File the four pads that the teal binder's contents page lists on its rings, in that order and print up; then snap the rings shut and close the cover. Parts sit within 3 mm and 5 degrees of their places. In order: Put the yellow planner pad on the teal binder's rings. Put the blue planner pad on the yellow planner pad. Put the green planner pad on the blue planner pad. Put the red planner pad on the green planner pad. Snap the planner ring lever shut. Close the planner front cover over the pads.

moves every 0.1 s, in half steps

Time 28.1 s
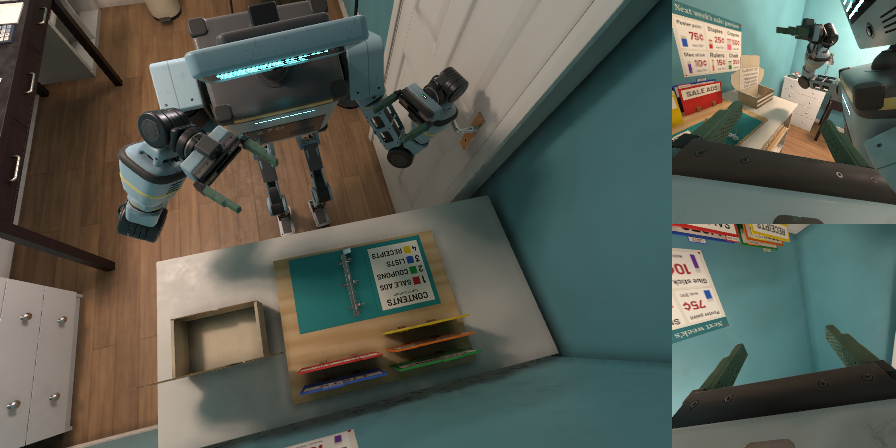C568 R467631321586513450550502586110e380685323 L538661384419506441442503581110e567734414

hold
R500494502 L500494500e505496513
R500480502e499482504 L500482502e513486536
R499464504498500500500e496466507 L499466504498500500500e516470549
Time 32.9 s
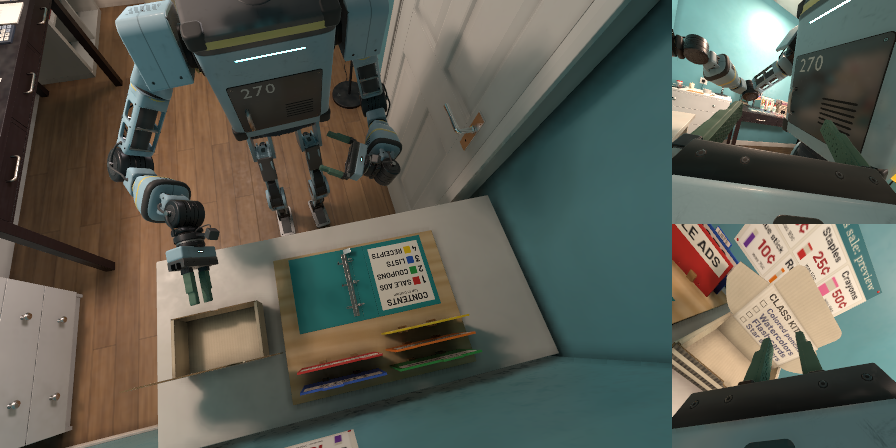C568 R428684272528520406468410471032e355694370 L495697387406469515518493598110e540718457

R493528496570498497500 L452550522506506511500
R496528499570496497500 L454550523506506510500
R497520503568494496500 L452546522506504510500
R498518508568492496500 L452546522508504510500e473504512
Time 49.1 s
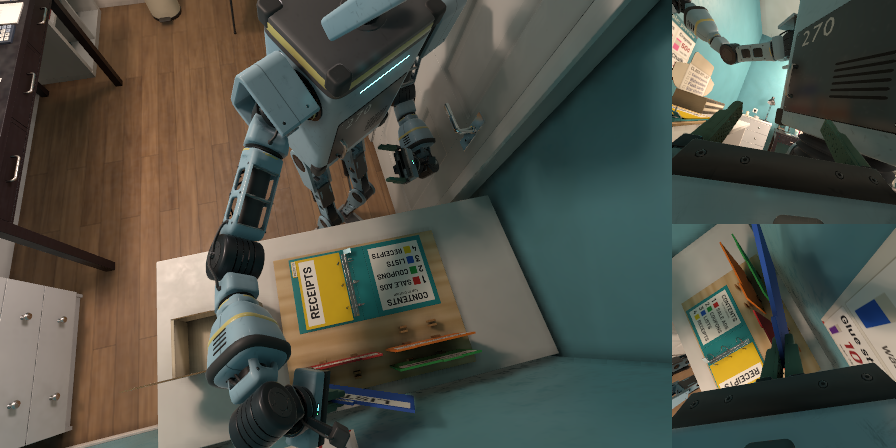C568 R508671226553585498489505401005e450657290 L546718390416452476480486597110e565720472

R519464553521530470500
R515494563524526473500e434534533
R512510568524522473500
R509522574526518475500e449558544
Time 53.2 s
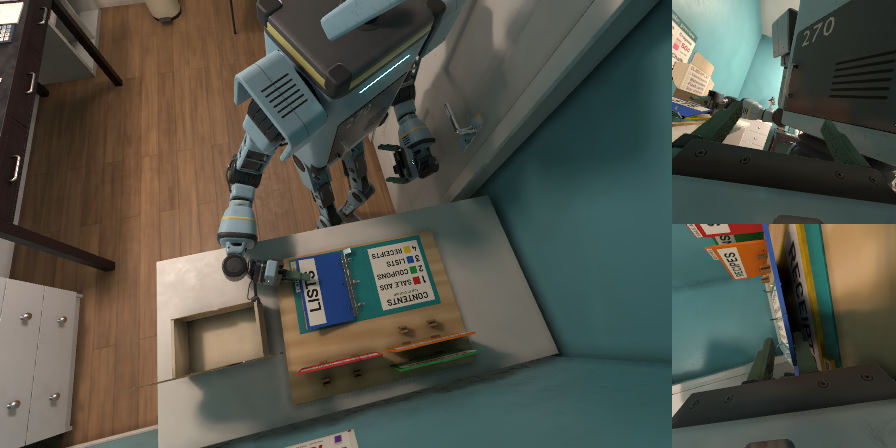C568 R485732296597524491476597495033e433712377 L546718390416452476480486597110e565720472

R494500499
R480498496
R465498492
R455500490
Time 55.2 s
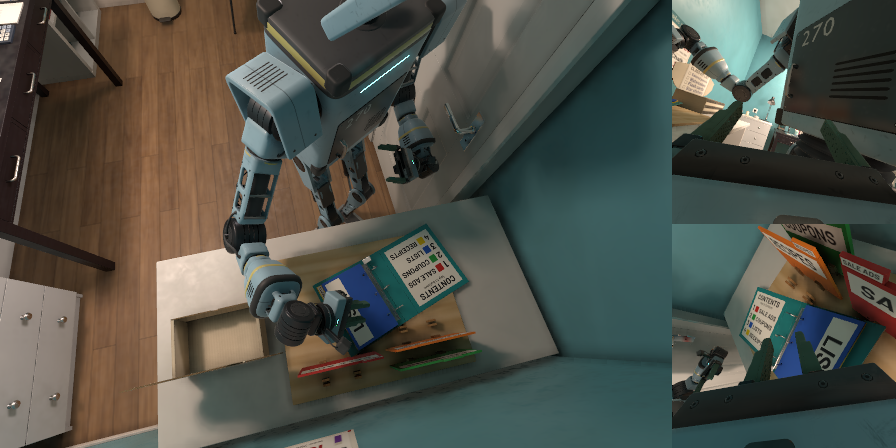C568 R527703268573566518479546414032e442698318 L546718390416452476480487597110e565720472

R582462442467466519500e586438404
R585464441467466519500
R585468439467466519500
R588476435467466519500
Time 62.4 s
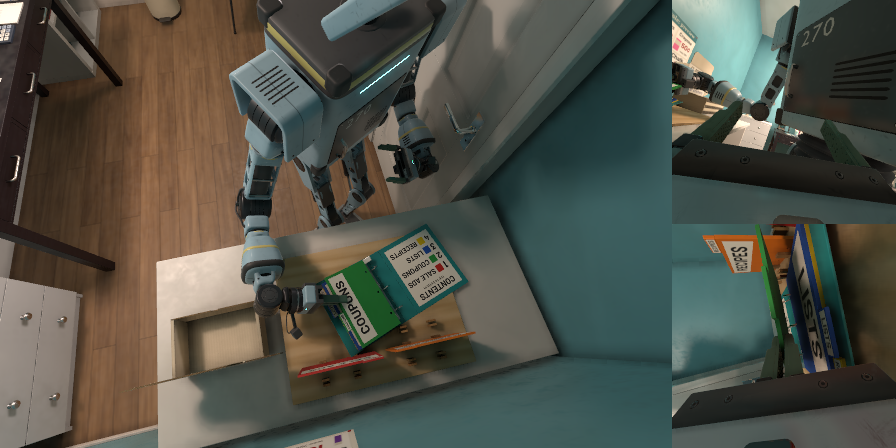C568 R513723280594532507469594483004e442714350 L546718390416452476480486597110e565720472

hold
R500500500
R498504498500498500500
R498506498
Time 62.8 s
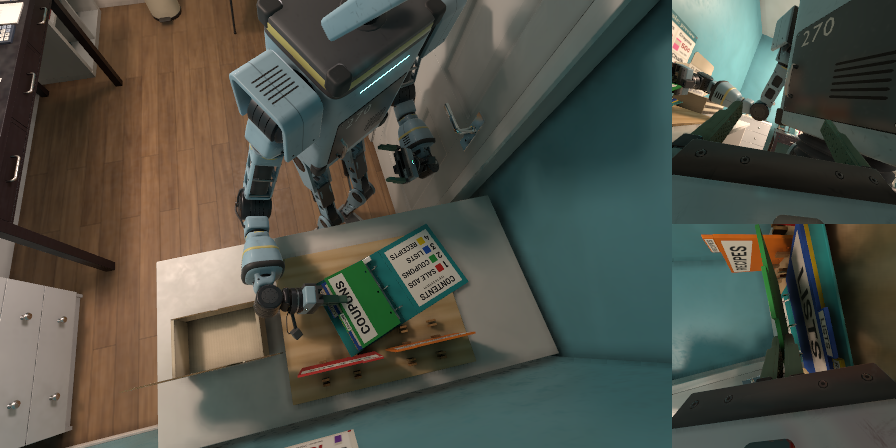C568 R513723280594532507469594483004e442714349 L546718390416452476480486597110e565720472

R498508498
R500510500
R500510500
R498510500
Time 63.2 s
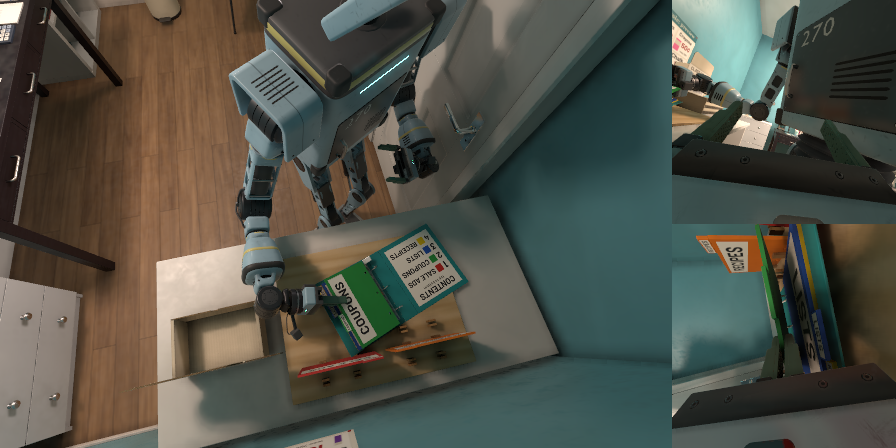C568 R513725279594532507470594483004e442714349 L545718390416452476480486597110e565720472

R498510500500498500500
R498510498
R500508498
R500506500
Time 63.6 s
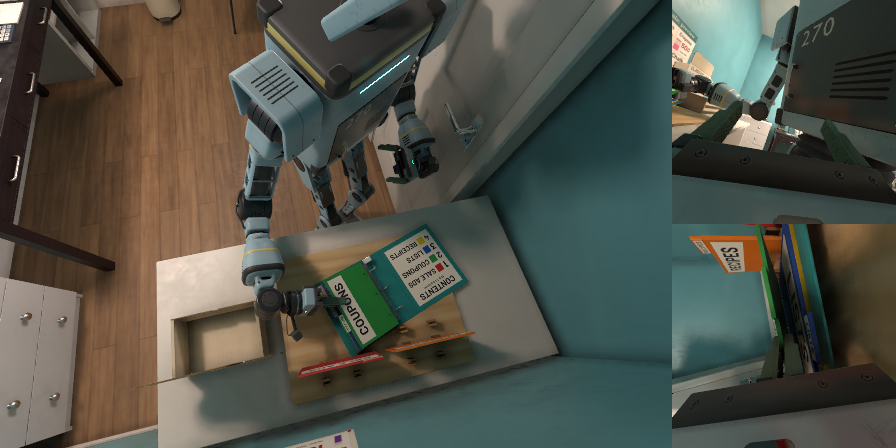C568 R512727279594532508470594483004e442714349 L545718390416452476480486597110e565720472

hold
hold
hold
R497502503
R494502507500502500500
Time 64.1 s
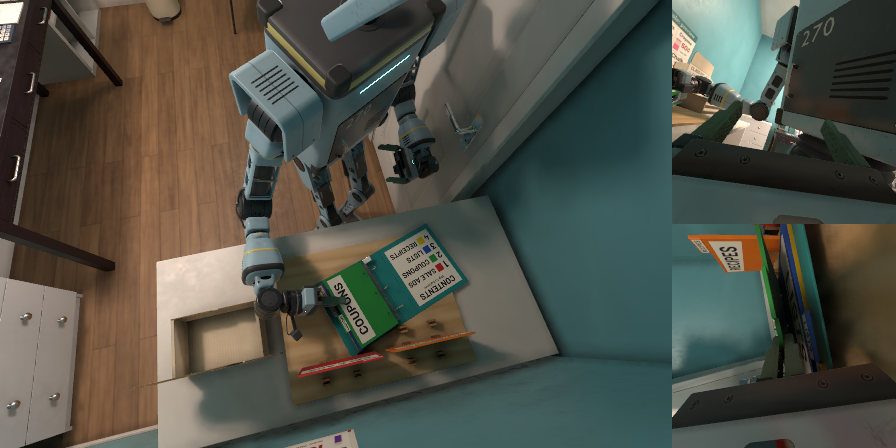C568 R512728280594532508470594483004e442714349 L546718390416452476480486597110e565720472

R490502510500504500500
R485504513500506500500
R482506517502506500500
R482506517500506502500
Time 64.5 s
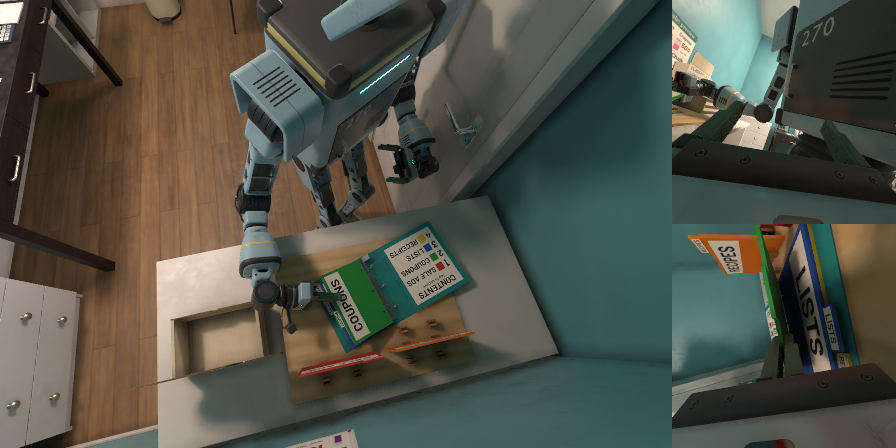C568 R509729282595532503469594485004e441715354 L545718390416452476480486597110e565720472

R482502517500506500500
R479504520500506500500
R476504527500508498500
R470504532500510498500
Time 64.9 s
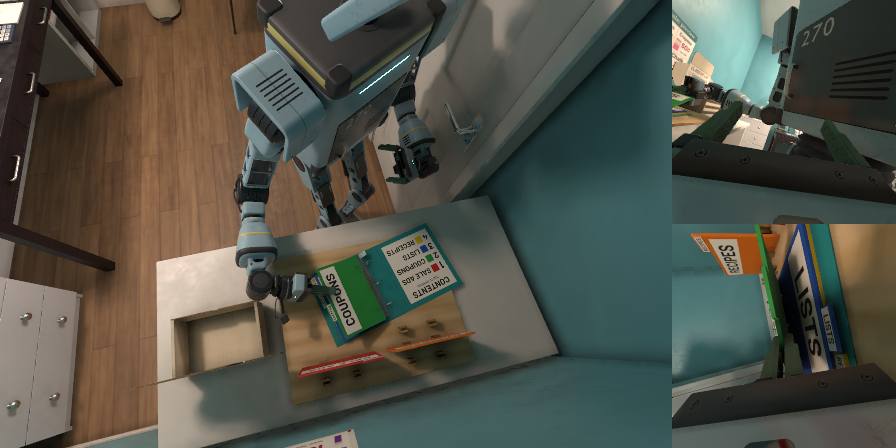C568 R504729287595531497469594487004e439715362 L546718390416452476480486597110e565720472

R468504536503512497500
R467506538503512495500
R468510536504510493500
R468512532504510491500
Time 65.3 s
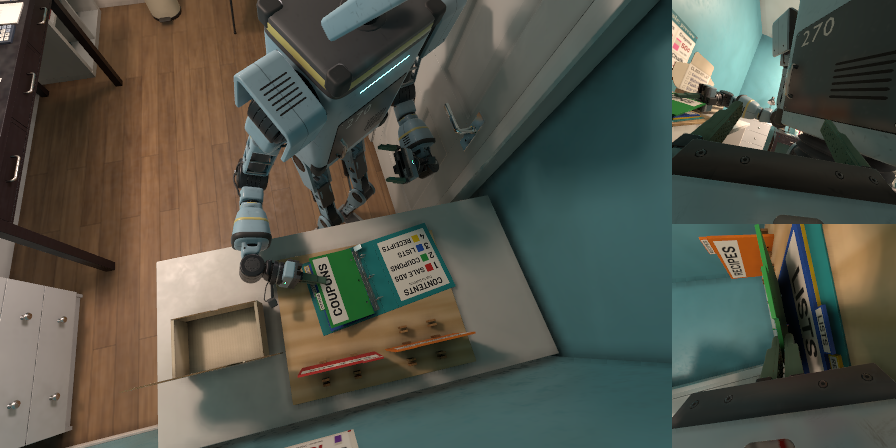C568 R497731295596526489473596491004e438715376 L546718390416452476480486597110e565720472

R474510527504510491500
R479508522504508493500
R486506515501504494500
R492504508501502496500
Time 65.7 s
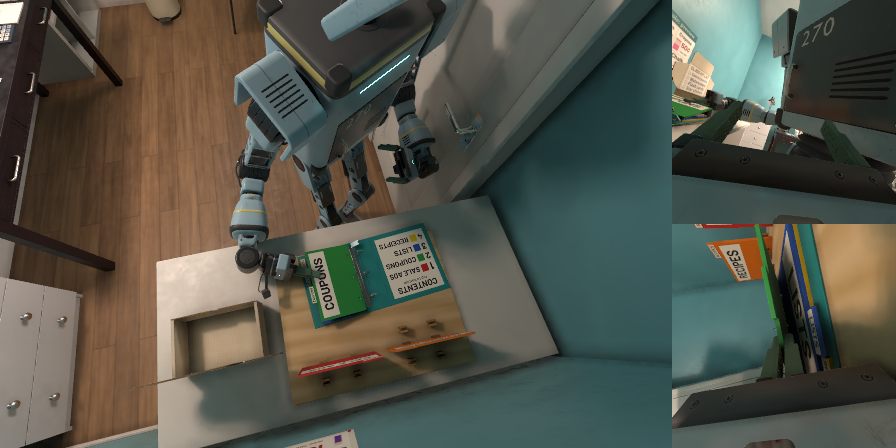C568 R493732299597521484478597494004e439714384 L546718390416452476480486597110e565720472

hold
R498500502
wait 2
R500498500500500500518
R498496500500500500533
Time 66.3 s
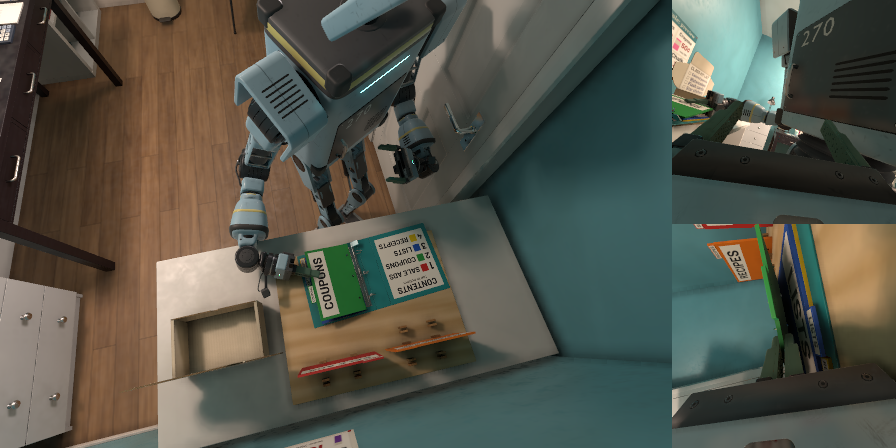C568 R493732299597520484478597494004e439714384 L546718390416452476480486597110e565720472

R494496499
R488498497
R473500494
R457500489
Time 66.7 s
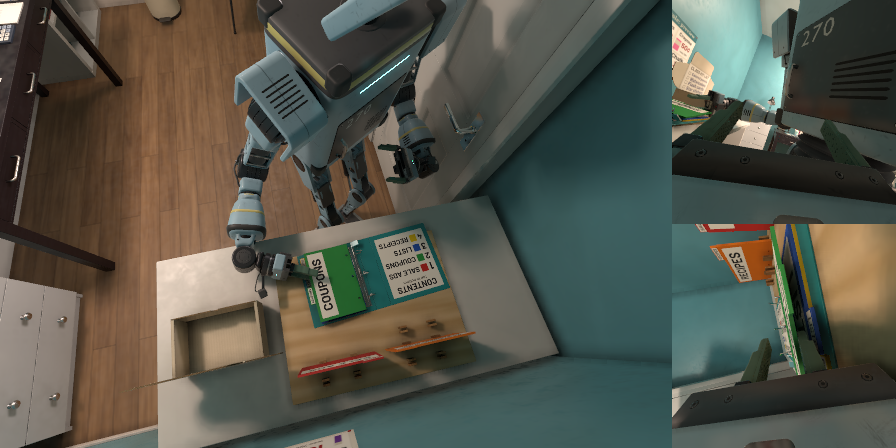C568 R490732299597521484478597494037e437713383 L546718390416452476480486597110e565720472

R448500485e483496484
R448496485
R464490494497498503500
R484480507492494510495
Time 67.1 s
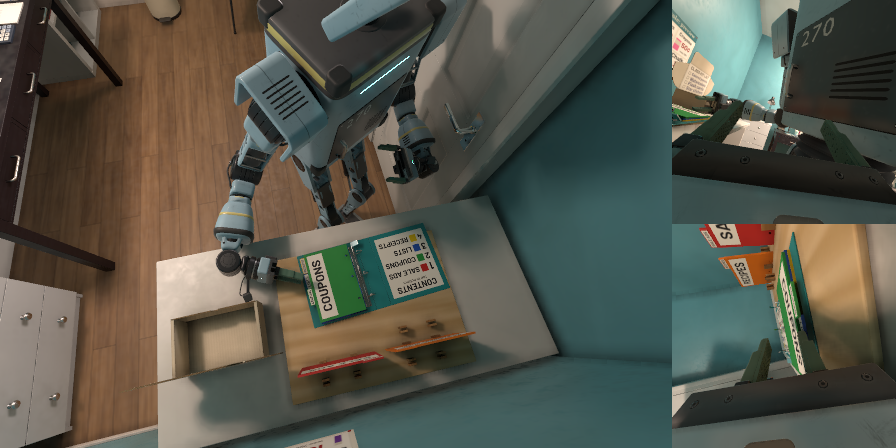C568 R480731296596521484477597494037e433712381 L545718390416452476480486597110e565720472

R501462515482486517500
R514446513476478524500
R527438500471470531500
R536434485468464534500
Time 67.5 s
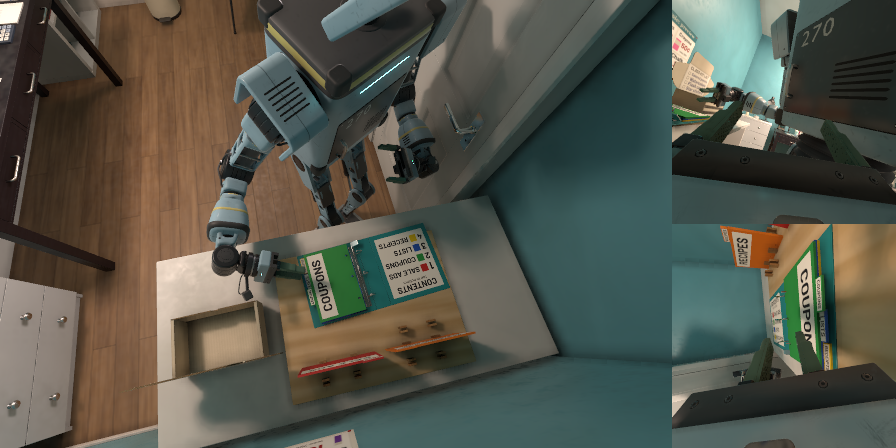C568 R482721298593536494464589473032e426709377 L545718390416452476480486597110e565720472

R542434468468460536500
R543438454468460534500
R543442444468458532500
R542446438471458531500e496444348
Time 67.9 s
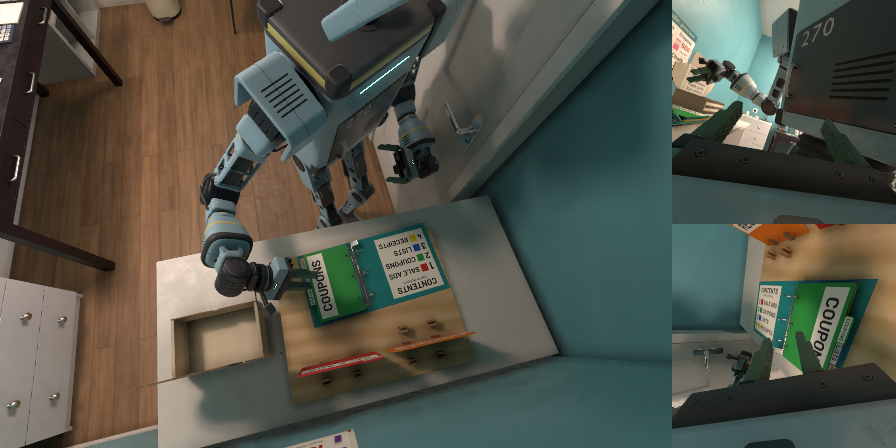C568 R491708289580559510457568441032e418701349 L545718390416452476480486597110e565720472

R544450432471458531500e510432349
R542454427471458531500
R538462428471460529500
R534466430472462525500
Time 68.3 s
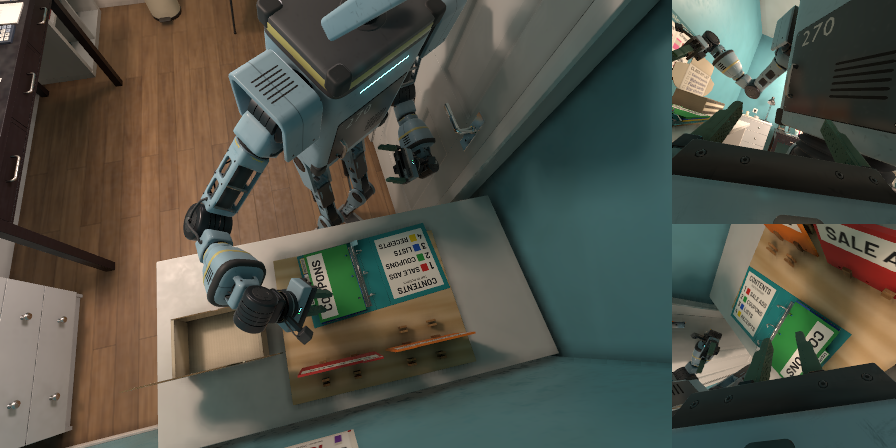C568 R500698274560578518467544417032e422684319 L546718390416452476480486597110e565720472

R529474433475464521500
R525482434476464517500e552448429
R523492433476462515500e564470442
R517504424474456515500e572478450
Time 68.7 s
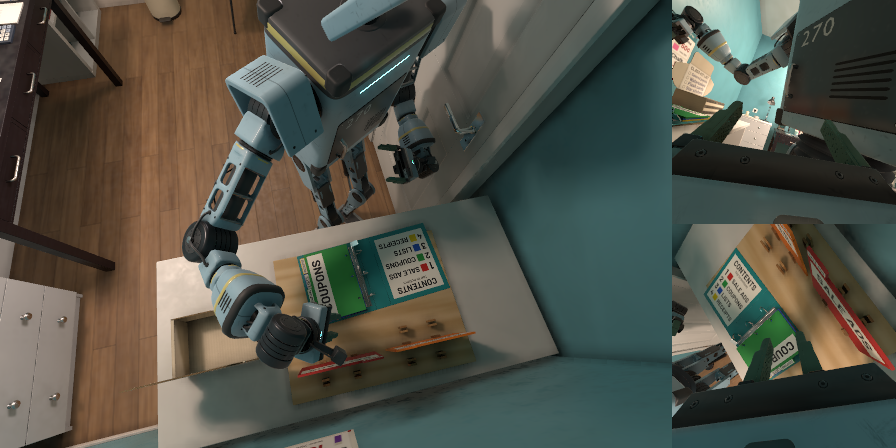C568 R506695259543589517488525404032e433671302 L545718390416452476480486597110e565720472

R507512413472454514500
R490516412475460511500
R477518419480470508500
R476512440487482505500
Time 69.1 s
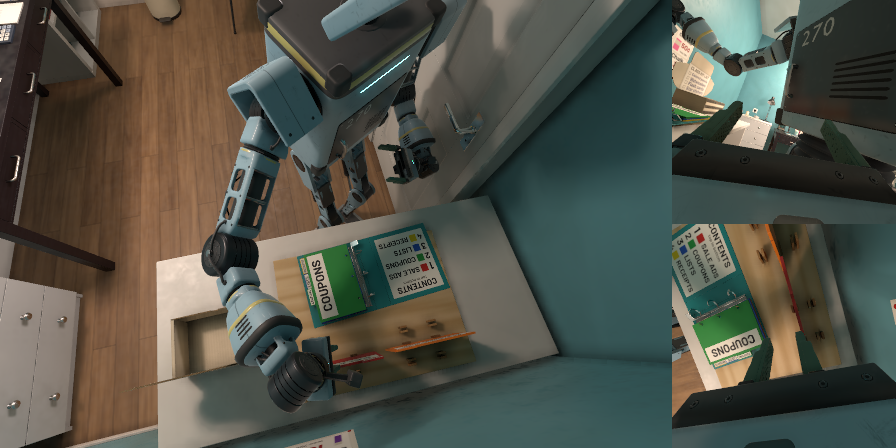C568 R504697241530595513516508402032e445667295 L546718390416452476480486597110e565720472

R484506462491490504500
R494502482
hold
hold
hold
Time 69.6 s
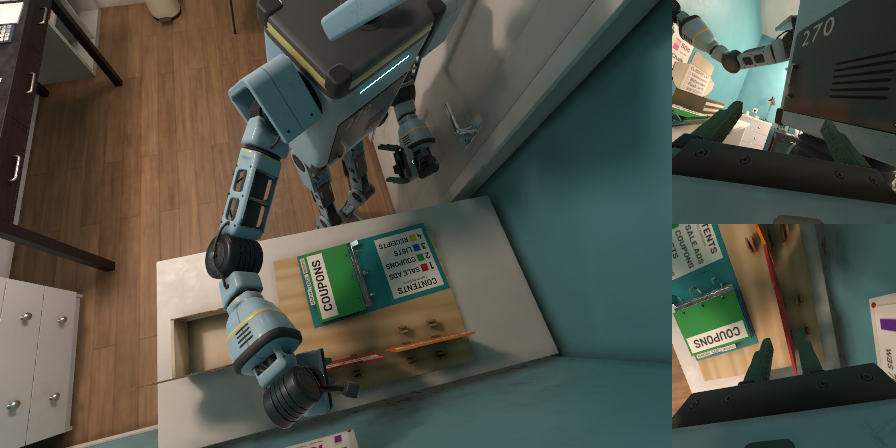C568 R502698235528596511521505402032e448665293 L546718390416452476480486597110e565720472

R500510500500500500500
R500522500
R500540500500498502500
R498552498502498502500
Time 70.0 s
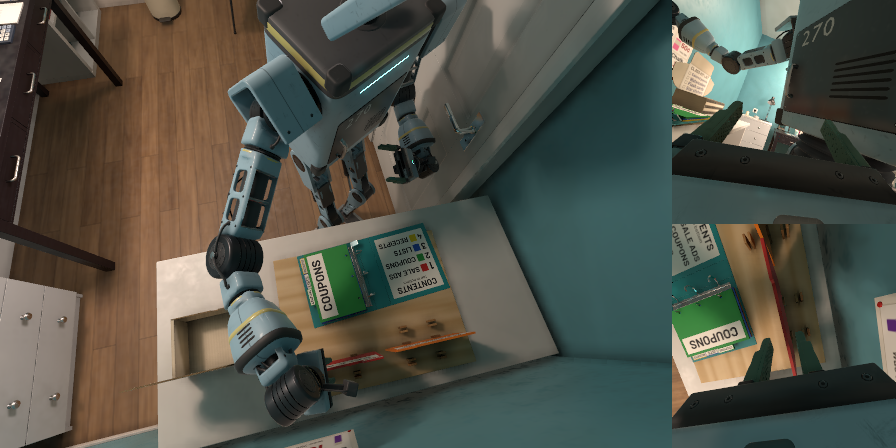C568 R502703236527596511521505402032e448667294 L546718390416452476480486597110e565720472

R498556498
R500552500
R500542500
R500528500500500500468
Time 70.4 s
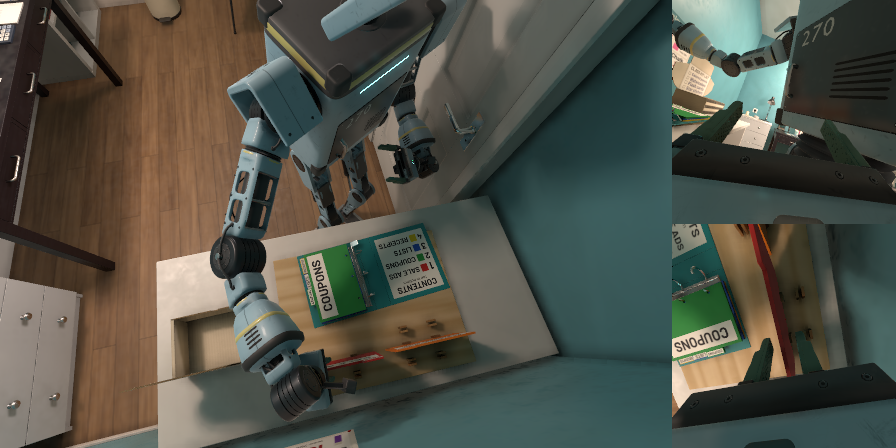C568 R502714235527596512522506403032e449670295 L545718390416452476480486597110e565720472

R500514500
hold
hold
hold
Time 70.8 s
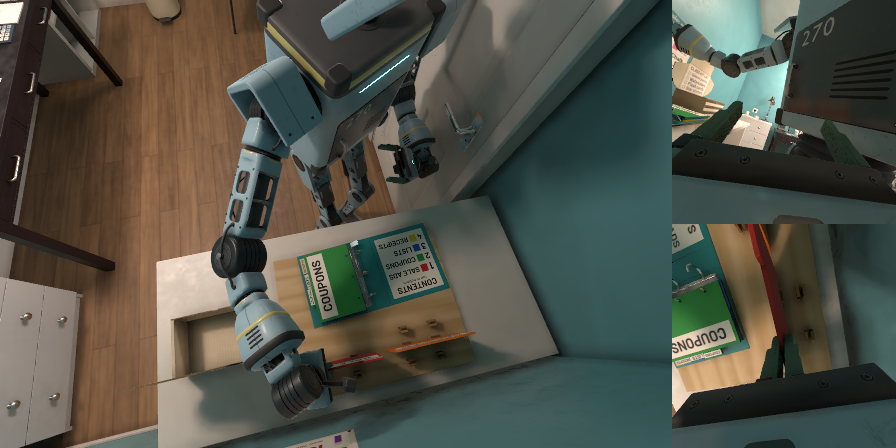C568 R502716236527596512522506403005e449671296 L545718390416452476480487597110e565720472

hold
R500496498
R500484498
R500468498
R500450498
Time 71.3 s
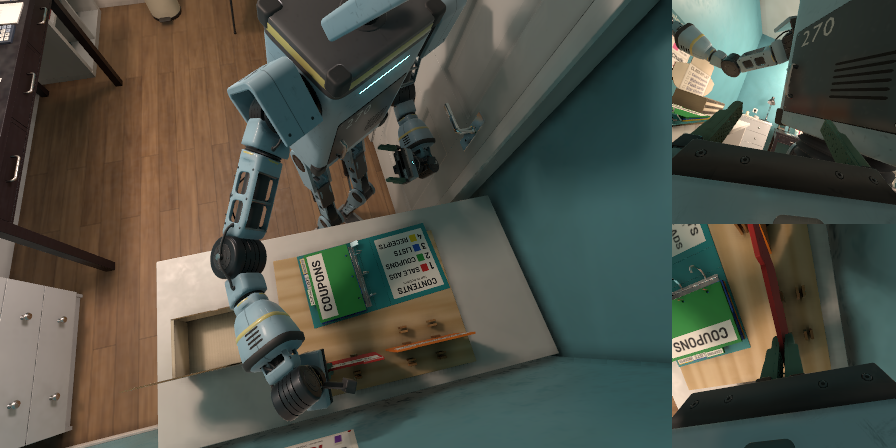C568 R502712235526596512522506403004e449670295 L545718390416452476480486597110e565720472

R500450502
R501458516500504500500
R503472535504508501500
R509478561513518499500
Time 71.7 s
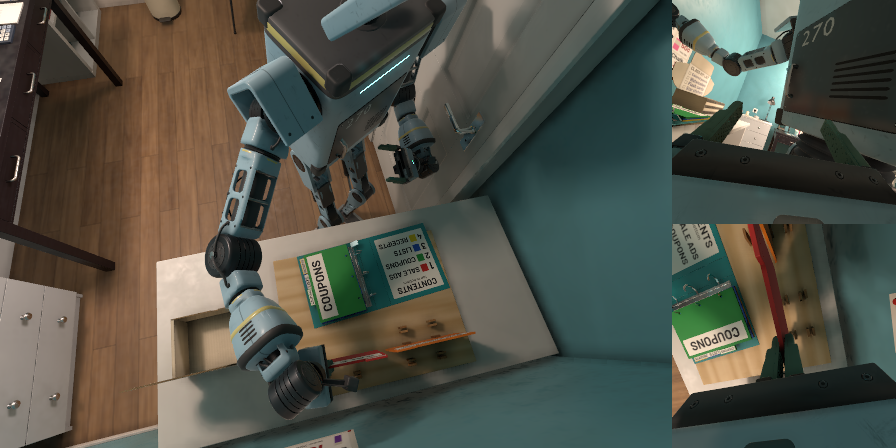C568 R502704239526596511519506402004e446668295 L546718390416452476480486597110e565720472

R521478582520526494500
R535480594527530489500
R547482596532534482500
R548490590538538476500
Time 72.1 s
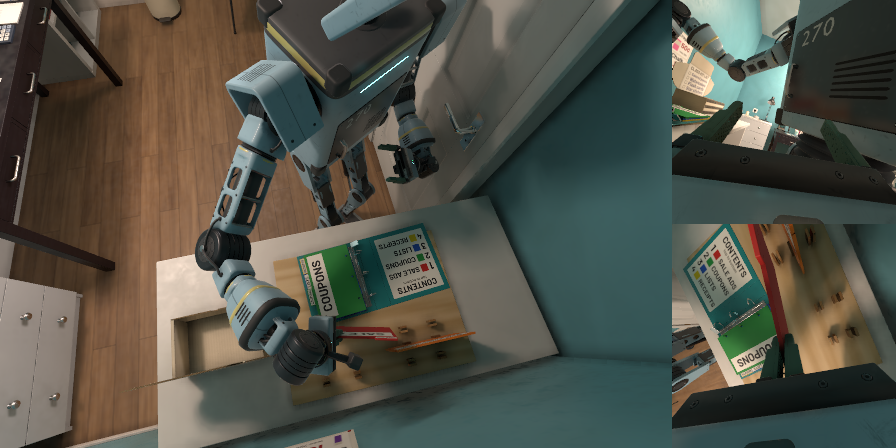C568 R509699258537591521497523403004e438672300 L546718390416452476480486597110e565720472

R537498582541538472500
R521506574539538472500
R506512569539538472500
R486520564539538472500
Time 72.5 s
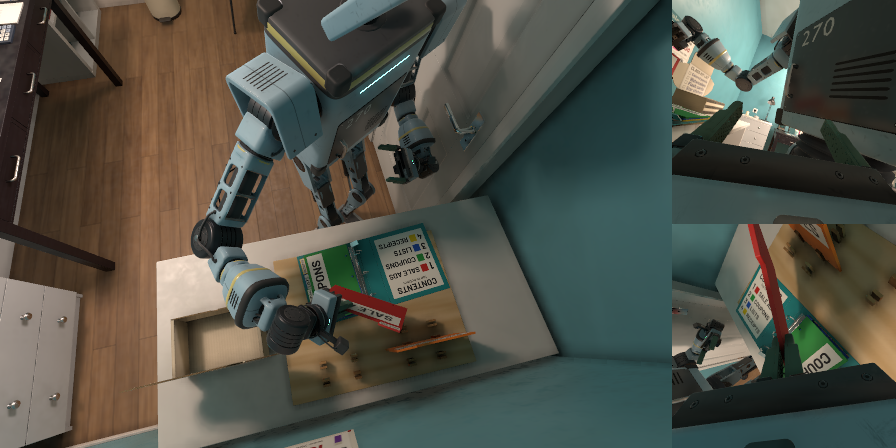C568 R514700274562573530478552417004e429682311 L546718390416452476480486597110e565720472

R472526562538540474500
R461530559537540473500
R453534557536540475500
R447538554536538477500
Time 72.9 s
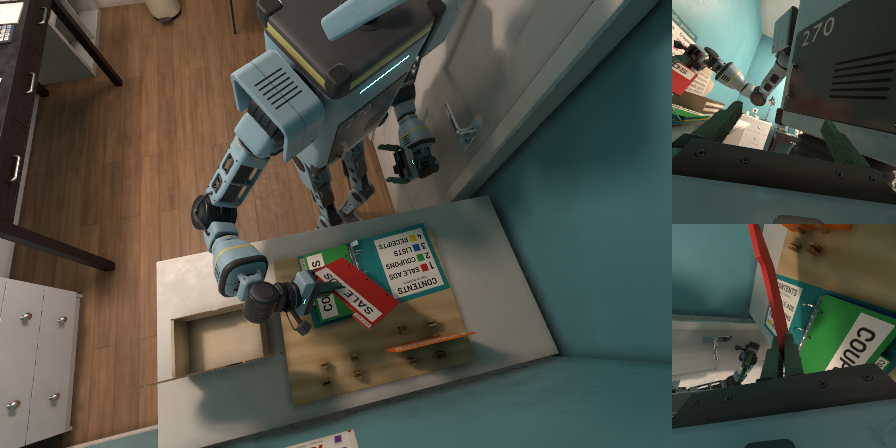C568 R506706287583551525469577444004e420696336 L546718390416452476480486597110e565720472

R448542552536538477500
R451550549538540476500
R456554544536538477500
R471556531531532480500
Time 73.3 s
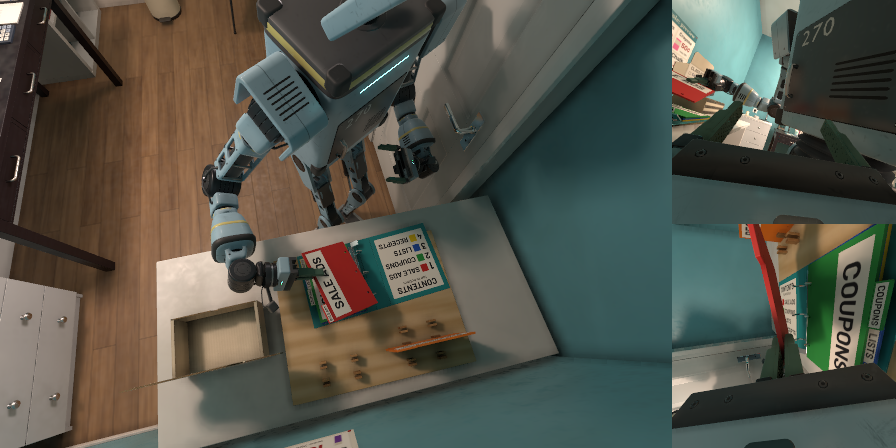C568 R495716298595530509472593477004e419704366 L545718390416452476480486597110e565720472

R484556517526528485500
R497546505517518489500
R504532499508508493500
R507516497502504498500
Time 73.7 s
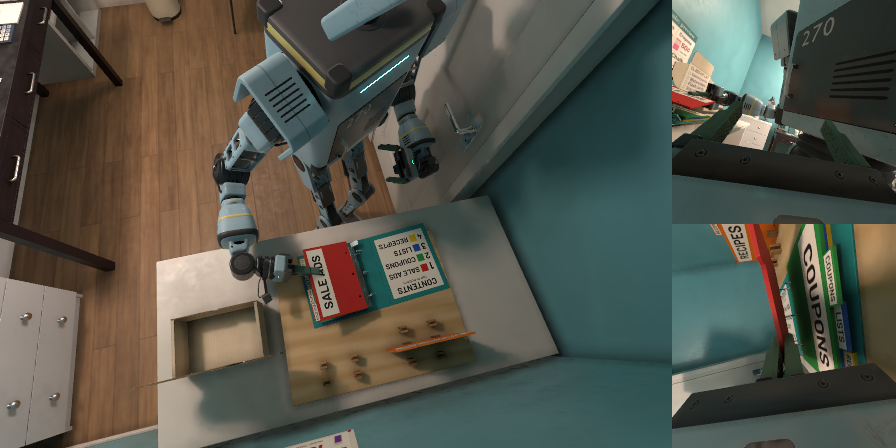C568 R493726300598521498479597493004e424707375 L546718390416452476480486597110e565720472

R502506498502502500500
hold
hold
R502502500500498500500
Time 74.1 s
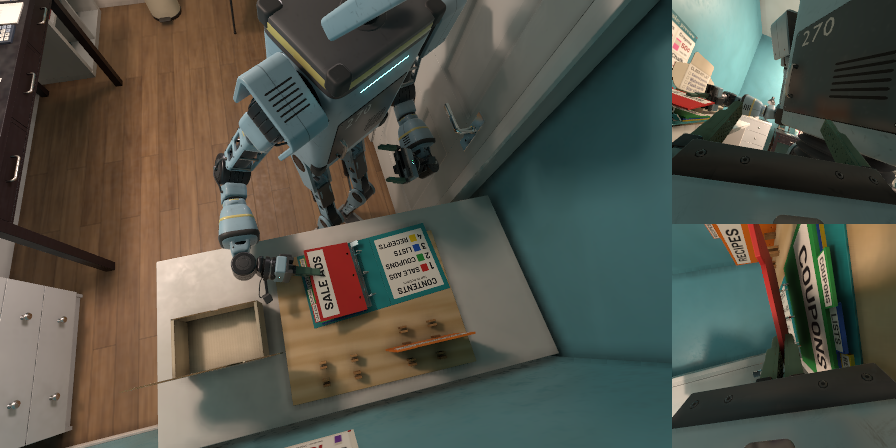C568 R494727300598522498478597494004e424707376 L545718390416452476480486597110e565720472

R504508499
R504514499
R502516500
R500514500
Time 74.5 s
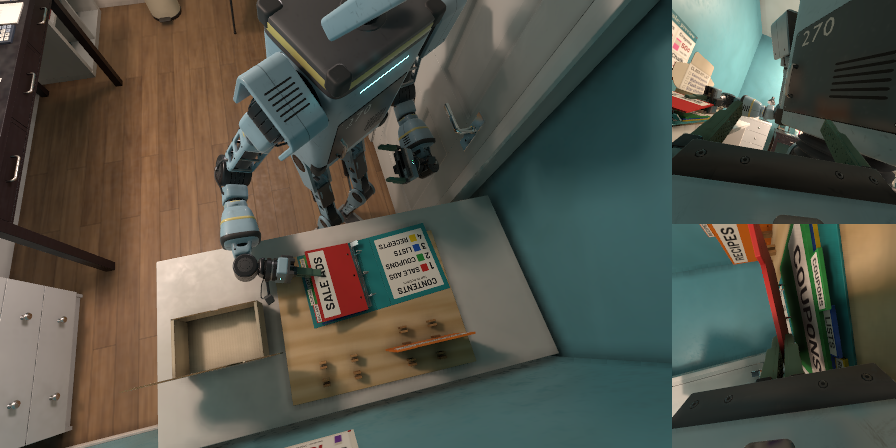C568 R494729300598522498478597494004e425708375 L546718390416452476480486597110e565720472

R498510500
hold
hold
hold
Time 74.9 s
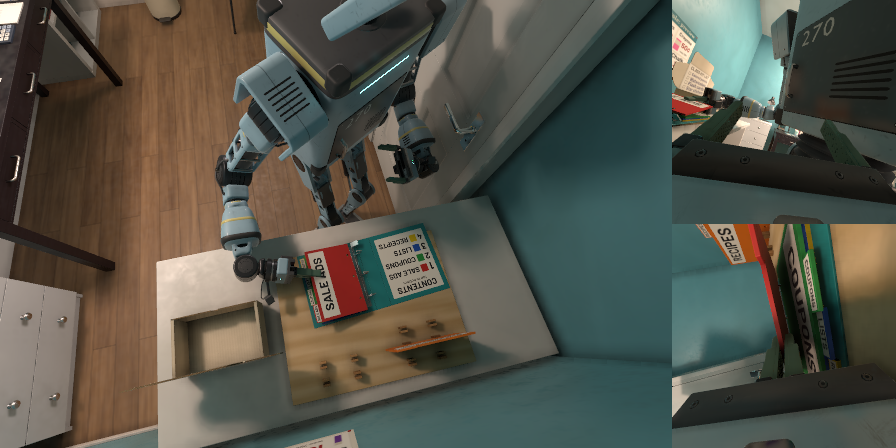C568 R494731300598522498478597494004e425708375 L546718390416452476480486597110e565720472

R500500500500498500518
hold
hold
hold
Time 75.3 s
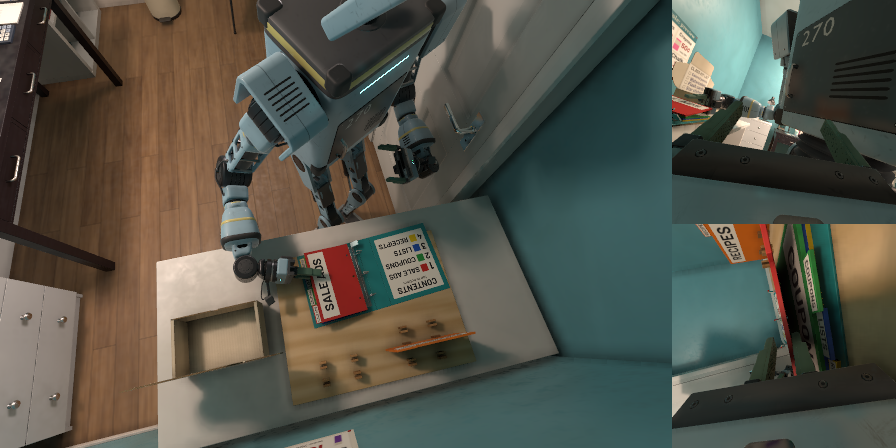C568 R494731300598522499478597494022e425708374 L546718390416452476480486597110e565720472

R498500500500500500515
R494500499
R481498494
R463498490
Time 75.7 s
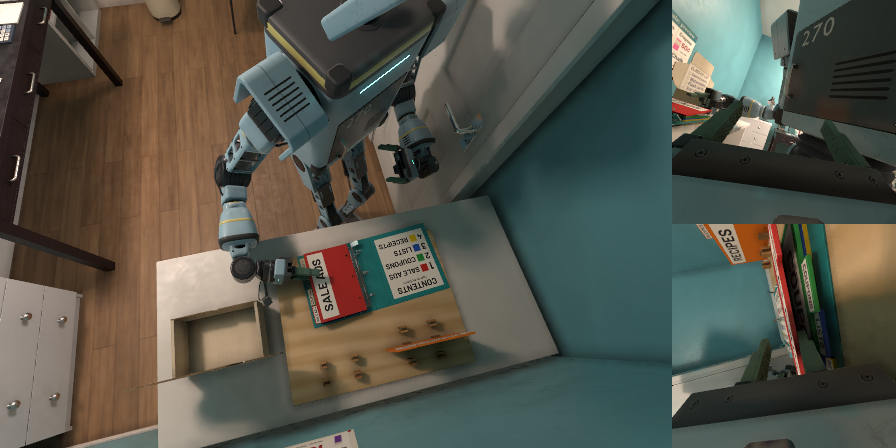C568 R491731299598522499478597494038e424708374 L546718390416452476480486597110e565720472

R452500487
R448500485
R457494489500500502500
R476490497502500509500
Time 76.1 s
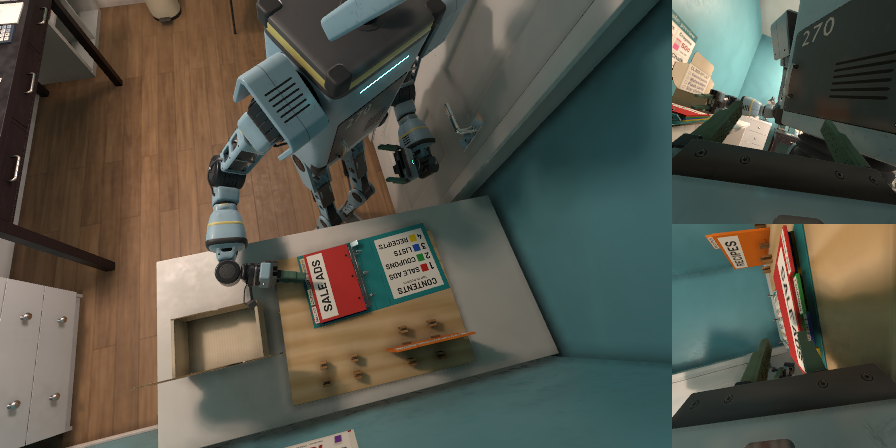C568 R482730296597523499477597494037e421705372 L545718390416452476480486597110e565720472

R496480507506500520529
R512466513510500531500
R530458515511498543500
R548454513511498554500
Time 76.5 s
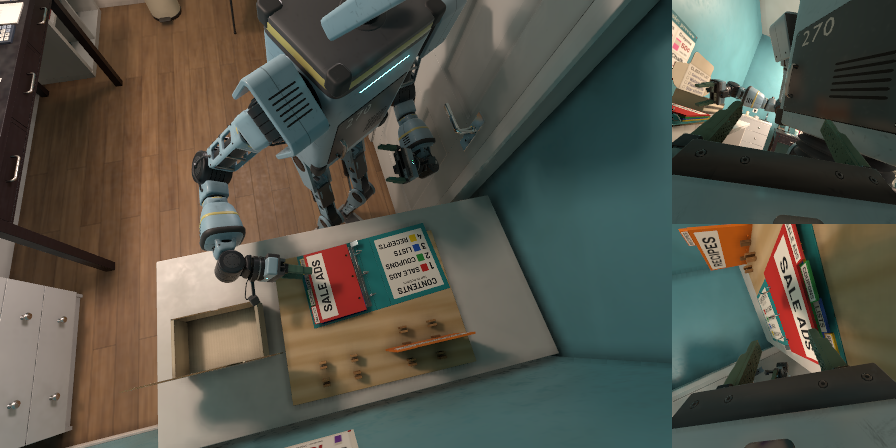C568 R485723299587549503451587500066e412698371 L545718390416452476480486597110e565720472

R566456506510496557500
R580460499508496557500e481450363
R579470493503496552500
R570482491497496544500
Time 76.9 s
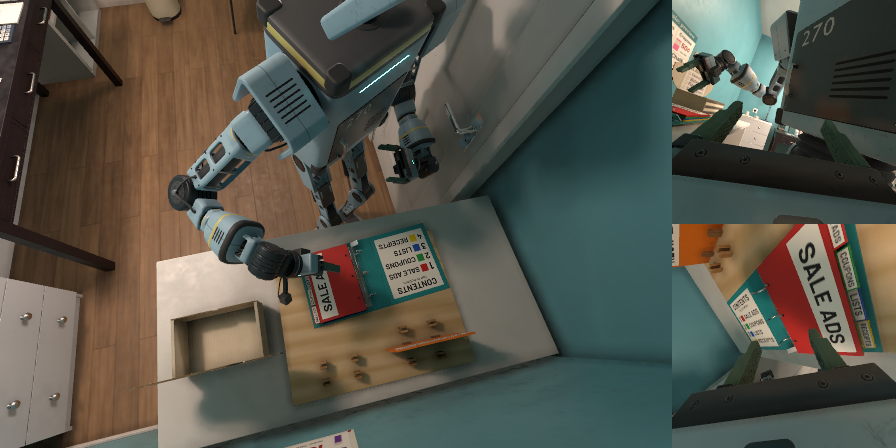C568 R502715298561579507421561500066e407687344 L546718390416452476480486597110e565720472

R563490493496496538500
R557494494493498533500
R548502494489498530500
R542508495488496526500e564498432
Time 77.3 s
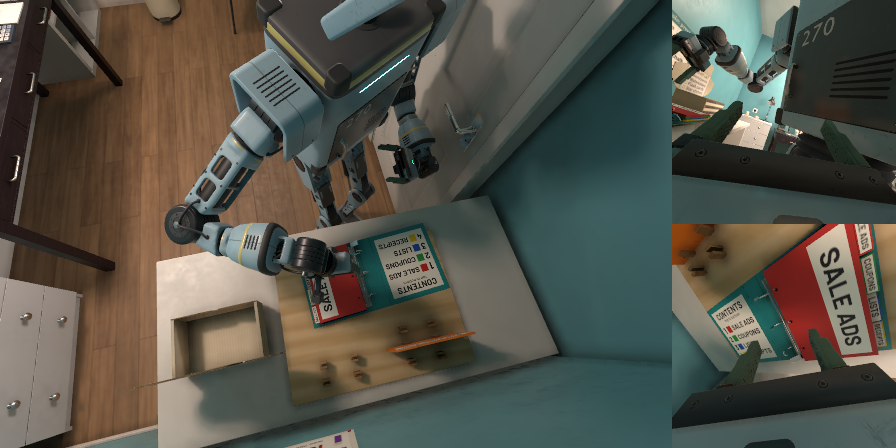C568 R513715297539592502408539495066e416676318 L546718390416452476480486597110e565720472

R542510497489494524500e579538458
R546522504480492528500e595556469
R554538508466486534500e608558474
R551546511460484532500e594542480
